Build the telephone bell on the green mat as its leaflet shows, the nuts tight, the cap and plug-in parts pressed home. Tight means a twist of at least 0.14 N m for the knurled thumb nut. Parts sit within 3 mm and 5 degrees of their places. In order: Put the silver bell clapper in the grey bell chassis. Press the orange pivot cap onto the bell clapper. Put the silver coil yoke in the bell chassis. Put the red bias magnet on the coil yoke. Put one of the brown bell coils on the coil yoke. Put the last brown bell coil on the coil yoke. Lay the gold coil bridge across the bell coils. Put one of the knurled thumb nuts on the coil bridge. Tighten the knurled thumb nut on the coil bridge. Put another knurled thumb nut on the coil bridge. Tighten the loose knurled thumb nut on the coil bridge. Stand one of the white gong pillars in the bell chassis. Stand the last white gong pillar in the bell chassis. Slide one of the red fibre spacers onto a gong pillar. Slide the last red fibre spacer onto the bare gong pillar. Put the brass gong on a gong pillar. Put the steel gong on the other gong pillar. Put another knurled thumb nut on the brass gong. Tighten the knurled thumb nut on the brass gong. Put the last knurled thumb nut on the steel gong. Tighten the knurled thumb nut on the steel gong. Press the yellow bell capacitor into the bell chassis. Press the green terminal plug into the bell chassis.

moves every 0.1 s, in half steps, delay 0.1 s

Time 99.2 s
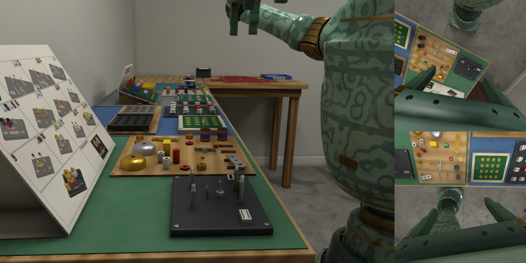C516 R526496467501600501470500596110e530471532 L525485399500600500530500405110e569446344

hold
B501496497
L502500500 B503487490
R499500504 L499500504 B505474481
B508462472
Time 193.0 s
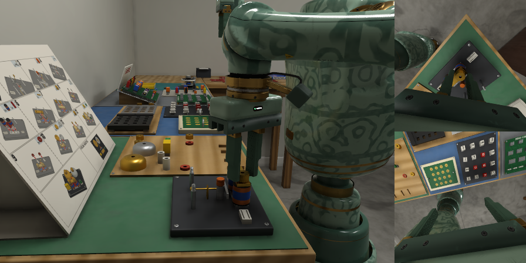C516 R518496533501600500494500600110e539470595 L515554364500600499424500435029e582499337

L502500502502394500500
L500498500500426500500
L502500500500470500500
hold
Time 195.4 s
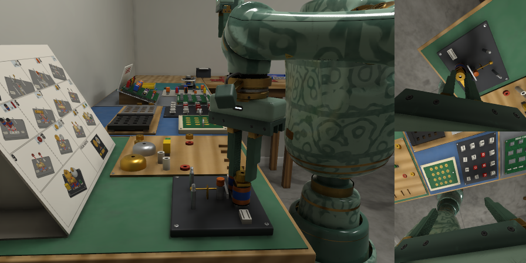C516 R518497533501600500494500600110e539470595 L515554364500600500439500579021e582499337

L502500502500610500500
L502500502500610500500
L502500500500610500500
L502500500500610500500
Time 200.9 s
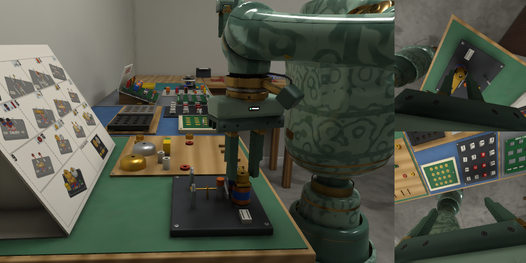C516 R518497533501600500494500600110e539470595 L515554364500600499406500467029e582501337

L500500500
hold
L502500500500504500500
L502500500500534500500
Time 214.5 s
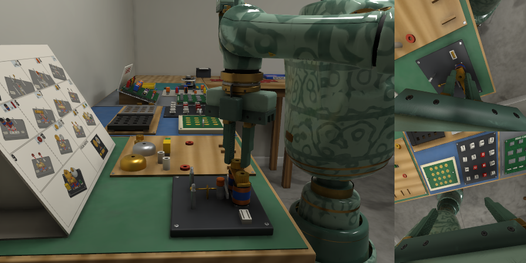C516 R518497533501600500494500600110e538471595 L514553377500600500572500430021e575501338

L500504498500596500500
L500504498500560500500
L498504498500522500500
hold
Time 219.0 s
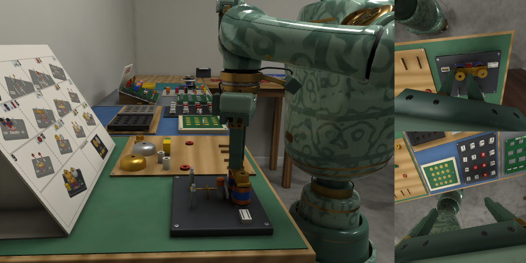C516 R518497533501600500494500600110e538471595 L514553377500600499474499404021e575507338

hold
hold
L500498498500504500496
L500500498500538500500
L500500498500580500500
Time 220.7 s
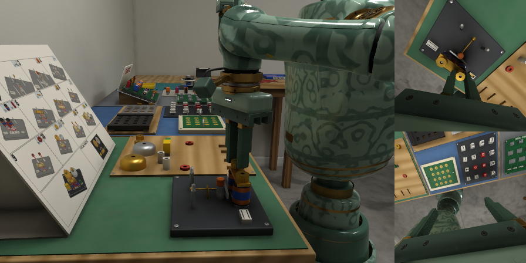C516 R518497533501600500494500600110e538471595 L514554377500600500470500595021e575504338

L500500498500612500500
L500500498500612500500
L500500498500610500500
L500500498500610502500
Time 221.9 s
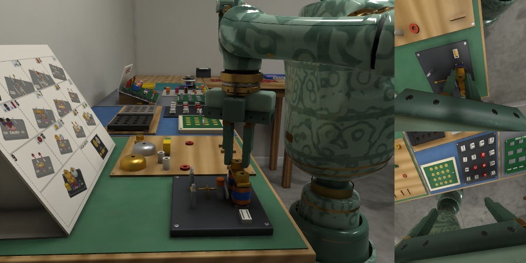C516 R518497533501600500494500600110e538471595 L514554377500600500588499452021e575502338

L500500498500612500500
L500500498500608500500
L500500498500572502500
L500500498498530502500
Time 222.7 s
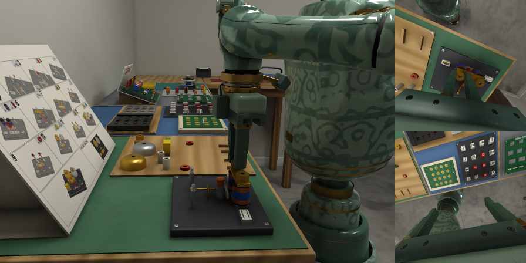C516 R518497533501600500494500600110e538471595 L514554377500600500521500402021e575501338

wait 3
L500500500500500500510
L500500500500500500508
hold
L502498500500470500500
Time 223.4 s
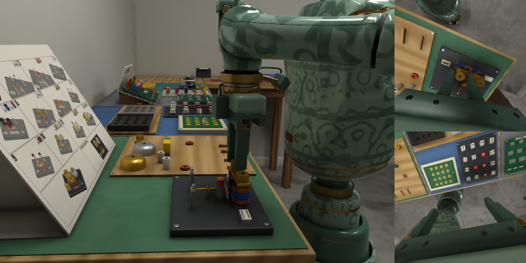C516 R518497533501600500494500600110e538471595 L514554376500600500521500402029e575502338

L502498500500426500500
L502500500500398500500
L500500500500390500500
L500500500500390500500
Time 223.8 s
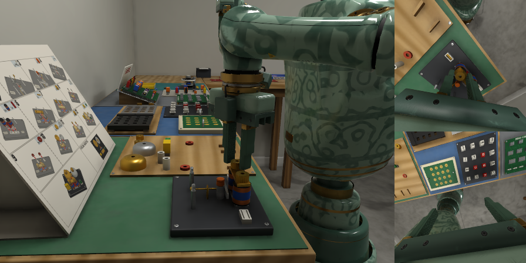C516 R518497533501600500494500600110e538471595 L514554376500600500578500437029e575502338

L500498500500390500500
L500498500500390500500
L502500500500390500500
L502500500500390500500
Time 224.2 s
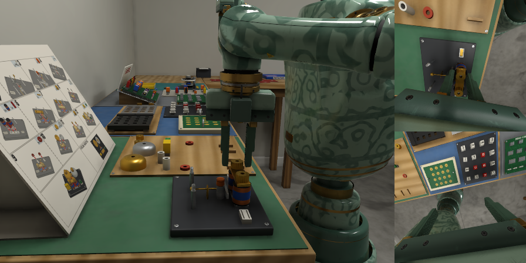C516 R518497533501600500494500600110e538471595 L514554376500600500599500514029e575503338

L500498500500390500500
L500500500500390500500
L500500500500390502500
L502500500500390500500
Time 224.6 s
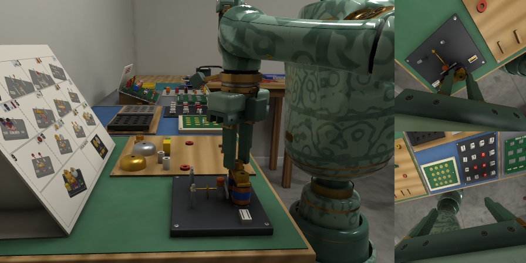C516 R518497533501600500494500600110e538471595 L514554376501600500565500576029e575504338

L502498500500390500500
L500498500500390500500
L502500500500390500500
L502500500500390500500
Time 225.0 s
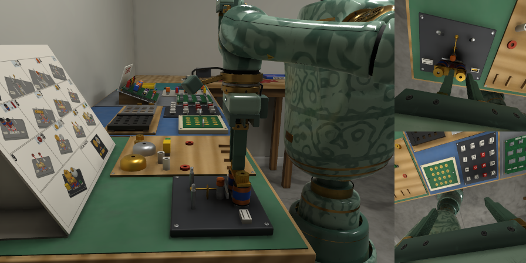C516 R518497533501600500494500600110e538471595 L514554376500600500488500599029e575505338

L500500502500390500500
L500500502500390500500e498500500
L500498500500390500500
L500498500500390500500
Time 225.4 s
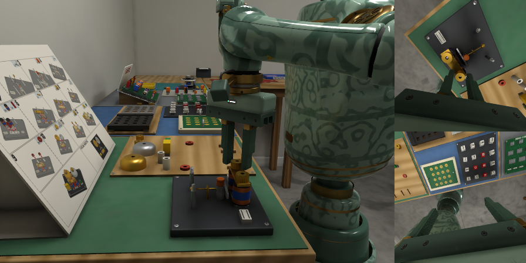C516 R518497533501600500494500600110e538471595 L514554376500600500413500549029e575506338

L502500500500390500500
L502500500500390500500
L500500500500388500500
L500500500500390500500
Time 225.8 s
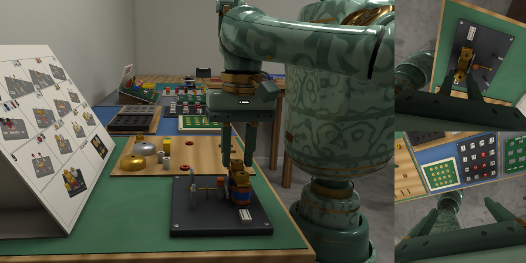C516 R518496533501600500494500600110e538471595 L514554376500600499402500479029e575507338

L500498500500390500500
L502498500500390500500
L502500500502390500500
L502500500502418500500
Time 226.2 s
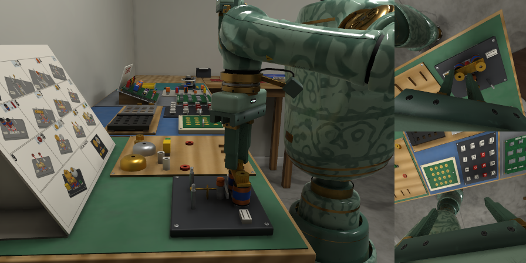C516 R518497533501600500494500600110e538471595 L514554376500600500459500409029e575509339

L500500500500464500500
hold
L500498502500500500488
hold
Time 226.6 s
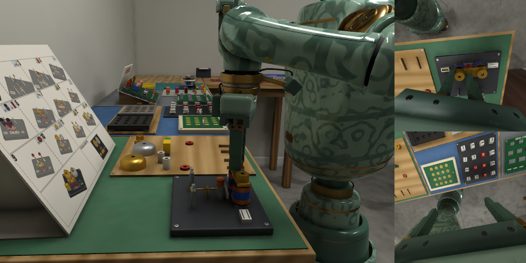C516 R518497533501600500494500600110e538471595 L514554376500600500474500403029e575510339

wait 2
L500498498500500500495
L500498498500528500500
L500498498498574500500
L500498498498602500500
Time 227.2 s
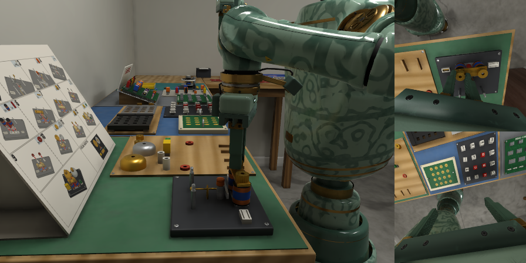C516 R518497533501600500494500600110e538471595 L514554377501600500459500409021e574509339

L500500498500610502500
L500500498500612502500
L500500498498612500500
L500500498498610500500
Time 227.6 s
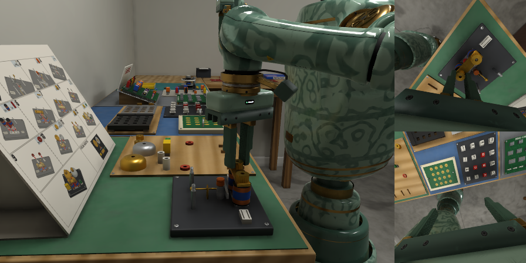C516 R518496533501600500494500600110e538471595 L514554377500600500406500467021e575507338

L500500498500612500500
L500500498500612500500
L500500498500612502500
L500500498500610502500
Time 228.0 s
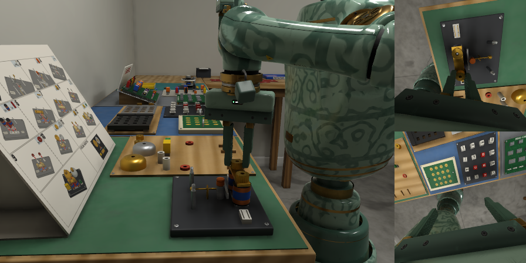C516 R518497533501600500494500600110e538471595 L514554377501600500408501538021e575506338

L500500498498610502500
L500500498498612502500
L500500498500612500500
L500500498500610500500
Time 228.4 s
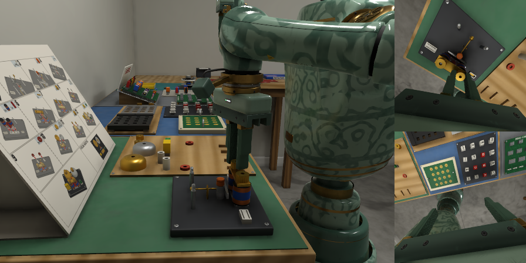C516 R518497533501600500494500600110e538471595 L514554377500600500475500597021e575505338

L500500498500610500500
L500500498500612500500
L500500498500612502500
L500500498500610502500
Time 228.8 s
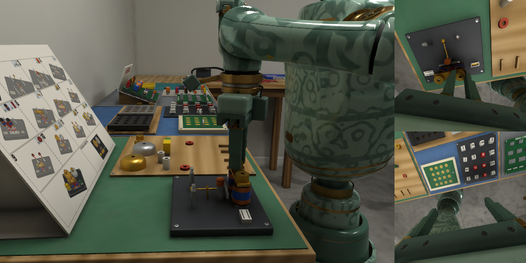C516 R518497533501600500494500600110e538471595 L514554377501600500555500584021e575504338

L500500498500610500500
L500500498498610500500
L500500498498610500500
L500500498500610500500
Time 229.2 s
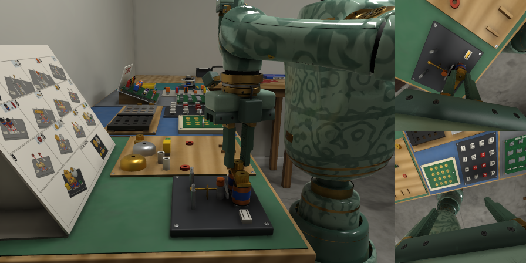C516 R518497533501600500494500600110e538471595 L514554377500600500599500516020e575503338

L500500498500610500500
L500500498500610500500
L500500498500612500500
L500500498500610500500
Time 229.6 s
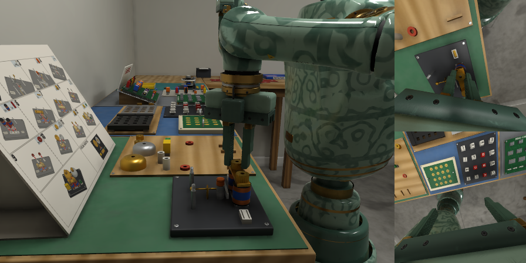C516 R518497533501600500494500600110e538471595 L514554377500600500585500447020e575503338

L500500498500610502500
L500500498498582502500
L500500498498536500500
hold
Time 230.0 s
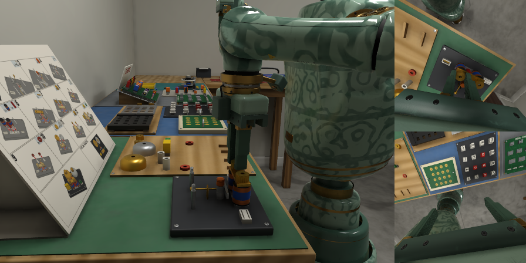C516 R518497533501600500494500600110e538471595 L514554377500600500523500403020e575502338

L500500498500500500500
hold
L500500500500500500500
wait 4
L500500500500500500510
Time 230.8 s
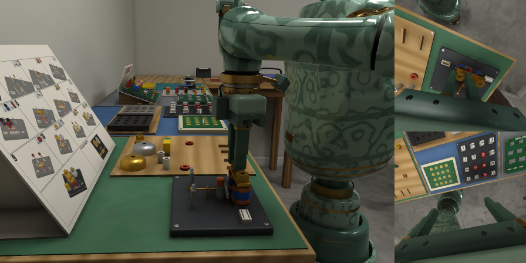C516 R518497533501600500494500600110e538471595 L514554377500600500522500402020e575502338

L500500500500500500508
hold
hold
L502498500500478500500
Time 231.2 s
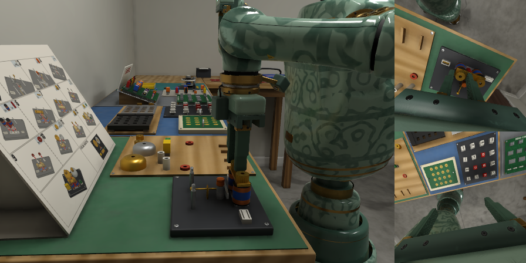C516 R518497533501600500494500600110e538471595 L514554377500600500522500402028e575502338

L502498500500436500500
L502498498500402500500
L500500500500392500500
L500500500500390500500
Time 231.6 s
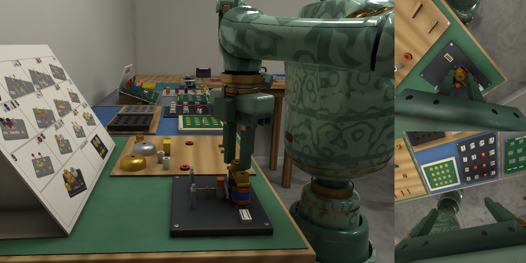C516 R518496533501600500494500600110e538471595 L514554376500600500575500434028e575503338

L500498500500390500500
L500498500500390500500
L502500500500388500500
L502500500500390500500
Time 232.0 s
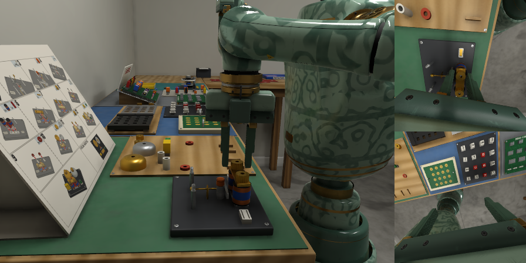C516 R518497533501600500494500600110e538471595 L514554376500600500599500511028e575504338

L502498500500390500500
L500498500500390500500
L500500500500390500500
L500500500500390500500
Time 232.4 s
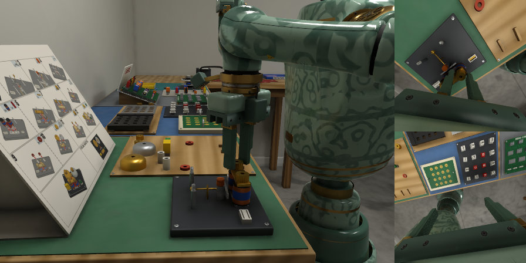C516 R518497533501600500494500600110e538471595 L514554376500600500567500574028e575505338

L500498502500390500500
L502498502500390500500
L502500500498390500500
L502500500500390500500
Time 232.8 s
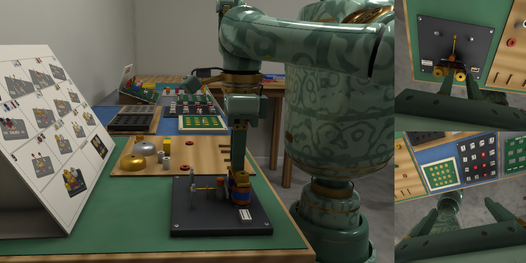C516 R518497533501600500494500600110e538471595 L514554376500600499481501598028e575506338

L500500500500390500500
L500498500500390500500
L500498500500390500500
L502498500500390500500
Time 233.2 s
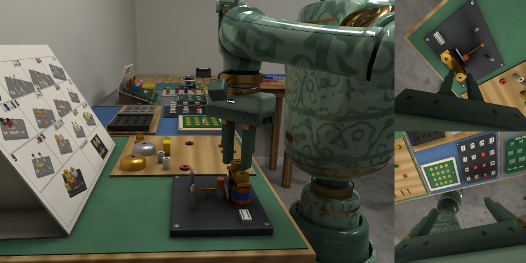C516 R518497533501600500494500600110e538471595 L514554376500600500415500552028e575508338

L502500500500390500500e502502500
L500500500500390500500
L500498500500390500500
L500500500500390500500
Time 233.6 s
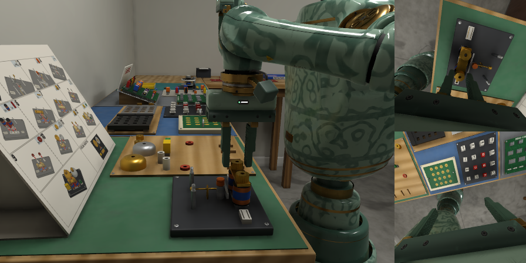C516 R518497533501600500494500600110e538471595 L514554376500600499404500473028e575509339

L502500502500390500500
L502500502500388500500
L502498500500390500500
L500498500500412500500
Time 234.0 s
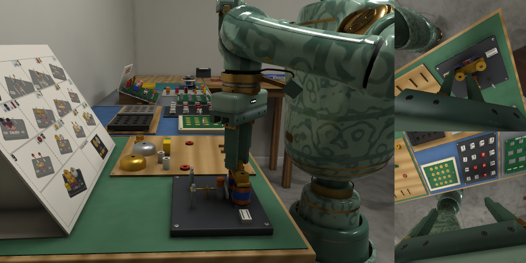C516 R518497533501600500494500600110e538471595 L514554376500600499456499410028e575512339

L500500500502454500500
hold
hold
L502498500498502500488
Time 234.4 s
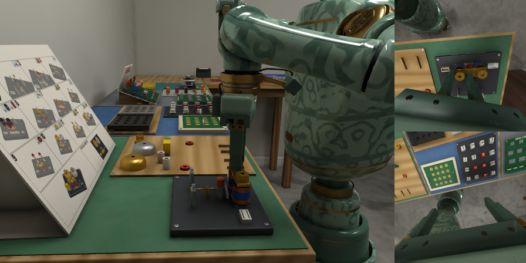C516 R518496533501600500494500600110e538471595 L514554376500600500475500403028e575513339

hold
L500498498500500500500
hold
L500500498500520500500
